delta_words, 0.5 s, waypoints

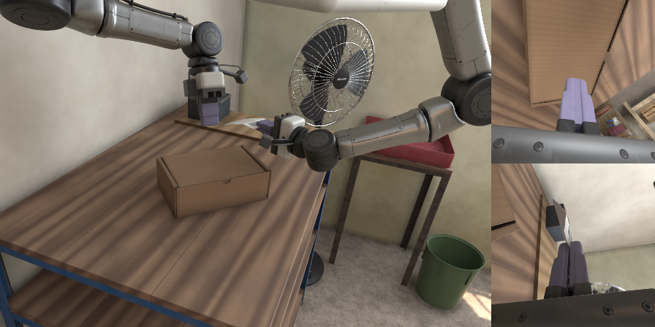R 75 348 857, -69 0 72, 0 -100 0, 0. L -58 313 780, 16 94 -31, 42 -35 -84, 0. Base. Camera 1329, 4 47 88, 100 -8 0

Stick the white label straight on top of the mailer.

R left 37 down 7 near 114 cw 11 close 1 L right 0 B500500500
